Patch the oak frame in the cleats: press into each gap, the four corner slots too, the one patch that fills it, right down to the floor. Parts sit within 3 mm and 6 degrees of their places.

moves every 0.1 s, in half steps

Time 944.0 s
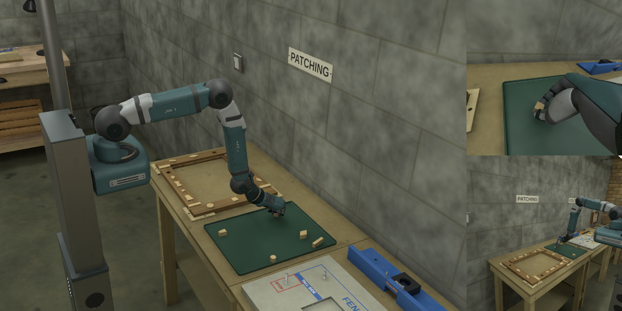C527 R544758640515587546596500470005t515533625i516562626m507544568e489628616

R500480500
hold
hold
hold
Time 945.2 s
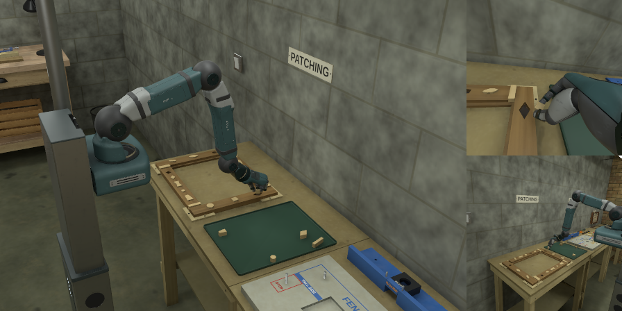C527 R525750671501589546600499499005t515533625i516562626m507544568e480619633

R415500601497470500500
R410500598497470500500
R404500592497470500500
R402500588497470500500
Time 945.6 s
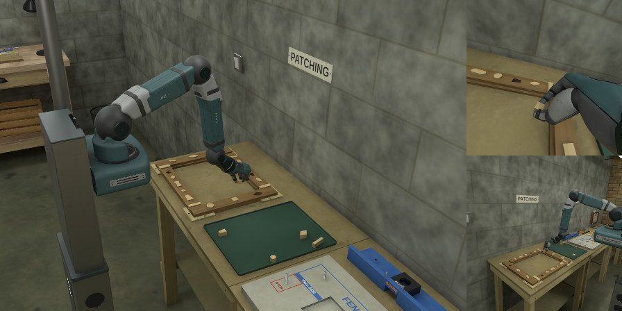C527 R506750689492590542598499520005t515533625i516562626m507544568e471618645

R398498583497470500500
R395498578497470500500
R391498573498470499500
R390500567498470499500
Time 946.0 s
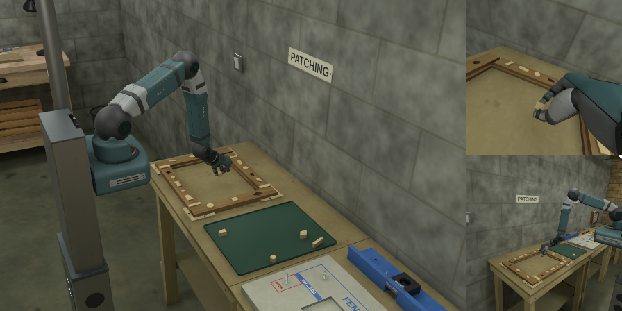C527 R485750704484591538592499540005t515533625i516562626m507544568e460617656

R387500560498470499500
R383500555497470500500
R384500548497470500500
R380500543498470499500
